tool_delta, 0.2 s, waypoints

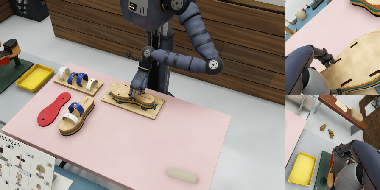R -540 715 1281, 0 100 0, -60 0 -80, 96, tips 15 -12 123, 21 106 124, 4 106 125, -13 107 122, -28 104 102. L -27 1040 992, -3 100 0, 42 1 91, 52, tips 15 -14 124, 23 -82 125, 7 -78 125, -9 -40 59, -19 -35 60. Base. Camera 1919, 1 73 69, 100 -1 0

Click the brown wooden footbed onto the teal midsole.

R500501500 L499501509500500500485t505449480i499528494m498528490r500500500l501500500 B500500500
